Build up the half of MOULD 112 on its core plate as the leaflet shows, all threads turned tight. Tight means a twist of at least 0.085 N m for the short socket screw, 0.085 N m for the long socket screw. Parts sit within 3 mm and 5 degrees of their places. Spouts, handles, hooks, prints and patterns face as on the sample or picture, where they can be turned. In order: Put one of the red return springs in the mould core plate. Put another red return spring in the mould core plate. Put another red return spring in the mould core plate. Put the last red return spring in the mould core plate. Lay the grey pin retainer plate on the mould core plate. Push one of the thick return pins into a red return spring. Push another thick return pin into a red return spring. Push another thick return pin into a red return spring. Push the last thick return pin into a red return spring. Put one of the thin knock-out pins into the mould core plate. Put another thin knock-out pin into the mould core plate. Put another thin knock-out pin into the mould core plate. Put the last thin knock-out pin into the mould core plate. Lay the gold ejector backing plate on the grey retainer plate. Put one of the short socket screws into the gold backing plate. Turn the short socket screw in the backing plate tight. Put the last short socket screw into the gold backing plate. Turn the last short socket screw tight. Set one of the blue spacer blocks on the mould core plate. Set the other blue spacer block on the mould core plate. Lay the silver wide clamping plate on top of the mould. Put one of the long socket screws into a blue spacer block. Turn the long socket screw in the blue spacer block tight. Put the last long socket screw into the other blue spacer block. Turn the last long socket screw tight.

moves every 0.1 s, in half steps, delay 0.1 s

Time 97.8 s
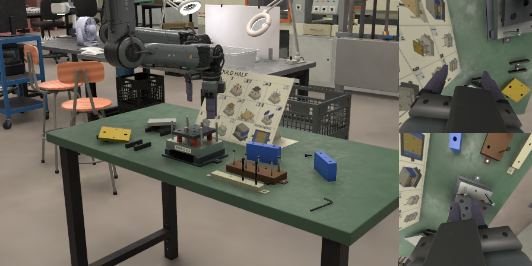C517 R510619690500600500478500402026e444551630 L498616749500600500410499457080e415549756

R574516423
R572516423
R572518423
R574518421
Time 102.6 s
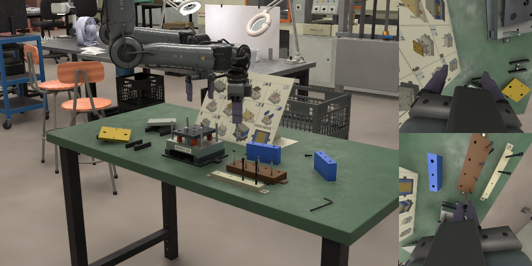C517 R526614661500600500478500402010e445551631 L498616749499600500410499457080e415549756

R414462560
R416464560
R416464560
R416462560e465494489
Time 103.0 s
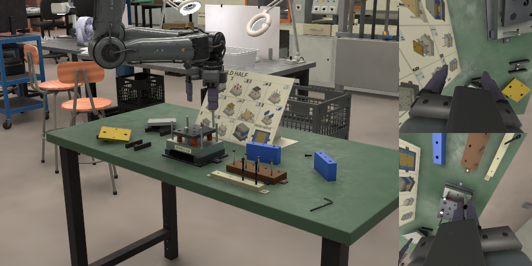C517 R506605675500600500478500402010e431550630 L497616749499600500410499457080e415549756

R414462560e471494489
R416466560e481494486
R420476557e492496483
R437504544e506500480
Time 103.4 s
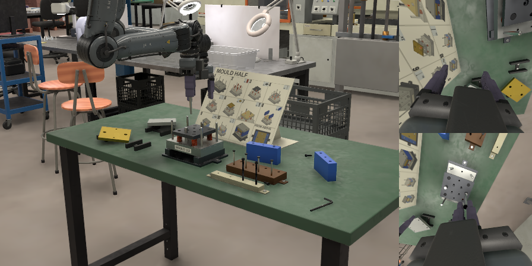C517 R488597688500600500478500402010e425549626 L497616749499600500410499457080e415549756

R455532532e518502478
R476546518e524502480
R491550507e524502484
R498540502e519502488
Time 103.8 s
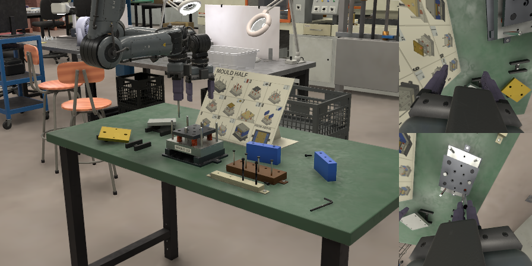C517 R479604694500600500478500402010e429549621 L498616749500600500410499457080e415549756

R500524500e513502491
R502512500e506500497
Re502500500
R500500500
